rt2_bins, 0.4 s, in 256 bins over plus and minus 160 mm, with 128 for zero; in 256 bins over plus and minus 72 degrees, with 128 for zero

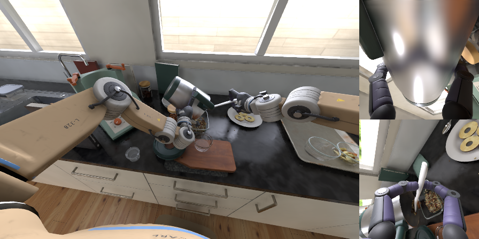R 648 -104 218, 82 32 -48, -25 -54 -80, 2, tips 0 -8 126, 0 11 132. L 604 116 219, 98 17 8, -3 57 -82, 126, tips 0 80 143, 0 -71 147. Base. Head 14 43. Camera 101 19 561, 70 18 -69, 25 -97 0

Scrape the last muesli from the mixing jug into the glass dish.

0 123 141 155 108 139 118 255 128 128 128 128 128 128 128 129 128 128 128 128 13 128 128 128 128 128 128 128 128 128 128 128
